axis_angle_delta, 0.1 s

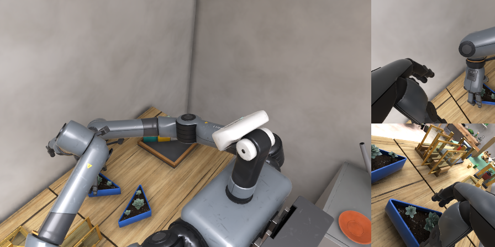R 587 103 68, 0 -1 -100, -49 87 0, 96, tips 17 -11 122, 29 105 124, 6 105 124, -13 40 66. L 520 198 349, -1 0 -100, -100 0 1, 96, tips 17 13 122, 29 -106 123, 6 -107 125, -18 -107 121. Base. Camera -106 417 1117, 45 -54 -71, -73 -68 6

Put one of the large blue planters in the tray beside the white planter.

right position: 0.0 0.0 -1.8; rotation: -0.41 -0.85 -0.34 0.2; thumb: 0.0 0.1 0.0; index: 0.0 -0.2 0.1; middle: 0.0 -0.3 0.0; ring: 0.0 0.0 0.0
left position: 0.0 0.0 0.0
base: 0.0 0.0 0.0
